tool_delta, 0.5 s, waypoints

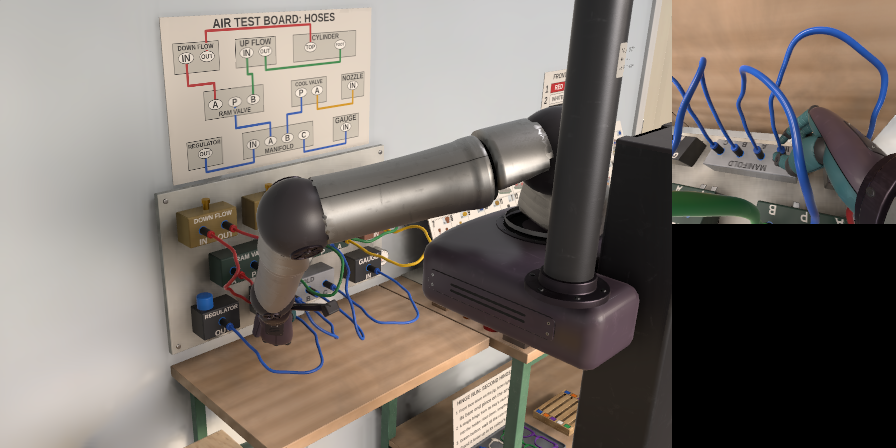R -99 657 1247, 2 10 100, -10 99 -9, 6, tips 15 32 124, 16 62 126, 7 43 74, -10 40 66, -22 39 59. Base. Camera 1604, 0 35 94, 100 0 0

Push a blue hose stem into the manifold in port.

R500500500500500500494t501512497i502486497m500500499r500500499l500500500 B500500500
